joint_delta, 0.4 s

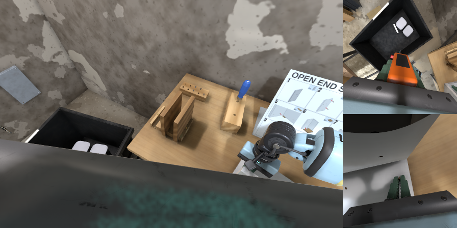R joints 60 54 -82 115 -106 78 92, 302 -229 39, -21 13 -97, 55 84 -1, 6. L joints 113 99 -75 121 103 -116 53, 247 502 383, 0 1 -100, 49 -87 -1, 42. Torso joints 510. Base. Head 9 53. Camera 94 12 627, 59 9 -80, 15 -99 0

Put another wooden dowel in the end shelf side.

R496498497495492495500494 L502498503500502497502490 B500500500
